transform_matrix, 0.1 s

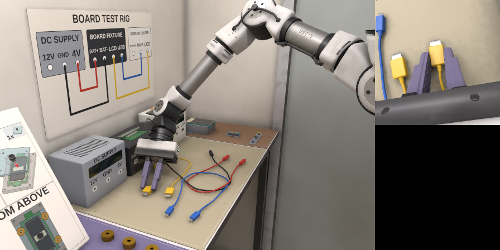R 716 211 16, -28 65 -71, 92 39 0, 19. Base. Camera 174 731 430, 59 -74 -32, -78 -62 0
matrix: -0.276 0.921 -0.276 0.716 0.650 0.390 0.652 0.211 0.708 0.000 -0.706 0.016; gripper: 0.019
base: 0.000 0.000 0.000

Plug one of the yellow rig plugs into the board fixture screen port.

matrix: -0.241 0.940 -0.242 0.716 0.664 0.342 0.665 0.207 0.708 0.000 -0.706 0.038; gripper: 0.000
